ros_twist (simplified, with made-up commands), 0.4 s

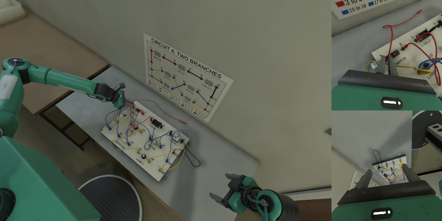R 475 -427 255, 8 45 -89, -99 17 0, 90. L 608 197 64, 50 -44 -75, -66 -75 0, 10. Base. Camera 262 -276 898, 45 28 -84, 61 -79 6

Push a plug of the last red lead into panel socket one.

right_twist: {linear: {x: 0.000, y: 0.000, z: 0.000}, angular: {x: 0.00, y: 0.00, z: 0.00}}
right_gripper: {position: 0.090}
left_twist: {linear: {x: 0.000, y: 0.001, z: -0.002}, angular: {x: 0.00, y: 0.00, z: 0.00}}
left_gripper: {position: 0.000}
cmd_vel: {linear: {x: 0.000, y: 0.000}, angular: {z: 0.000}}
